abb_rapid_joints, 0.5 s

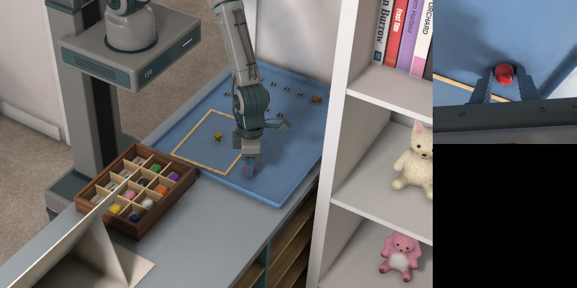R joints 8 54 -21 84 24 46 108, 613 -217 18, 0 0 -100, 56 -83 0, 34. Torso joints 493. Base. Camera 1302 -1418 1291, -42 63 -65, 84 55 0
MoveAbsJ [7.9,54.2,-21.3,83.9,24.2,46.2,107.8], vmax, fine, tool0;
g_MoveTo 34.0;
Set_torso [493.3];
Set_base [0.0,0.0,0.0];

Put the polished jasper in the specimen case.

MoveAbsJ [7.9,54.1,-21.4,83.9,24.1,46.4,107.9], vmax, fine, tool0;
g_MoveTo 21.0;
